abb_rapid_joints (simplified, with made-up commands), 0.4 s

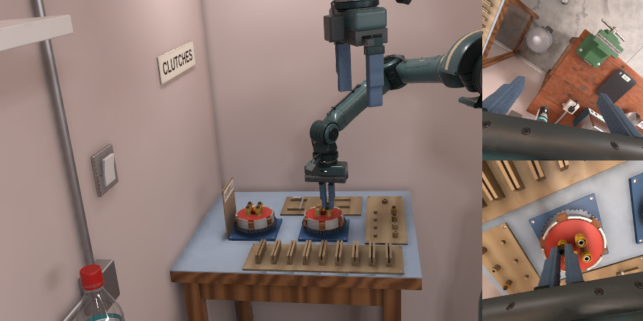R joints 59 77 -84 104 77 -69 150, 381 -409 84, 0 0 -100, 86 -51 0, 9. L joints 139 22 -128 58 -45 103 -154, 516 213 537, 0 0 -100, 0 100 0, 110. Torso joints 501. Base. Camera 823 1022 724, -14 -94 -31, -98 18 -9
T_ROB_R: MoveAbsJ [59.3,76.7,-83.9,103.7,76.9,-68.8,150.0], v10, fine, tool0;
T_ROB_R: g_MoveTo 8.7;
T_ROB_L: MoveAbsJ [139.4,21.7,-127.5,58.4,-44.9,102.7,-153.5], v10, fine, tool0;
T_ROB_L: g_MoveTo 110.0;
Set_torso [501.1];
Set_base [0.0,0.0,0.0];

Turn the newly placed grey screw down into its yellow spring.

T_ROB_R: MoveAbsJ [58.8,76.9,-83.2,104.0,76.8,-69.0,104.0], v10, fine, tool0;
T_ROB_R: g_MoveTo 23.7;
